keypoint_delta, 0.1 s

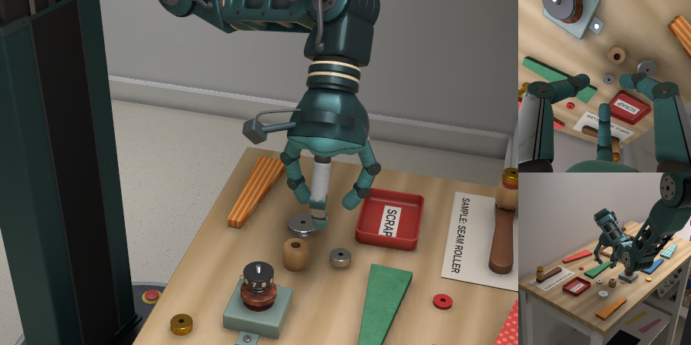R 83 595 812, 0 100 0, 22 0 97, 47, tips 0 -32 153, 27 16 153, -28 16 152. Base. Camera 707, 0 56 83, 100 0 0

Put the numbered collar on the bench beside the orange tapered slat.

R465496465498500496502500504t500500500i501501500m500499500 B500500500
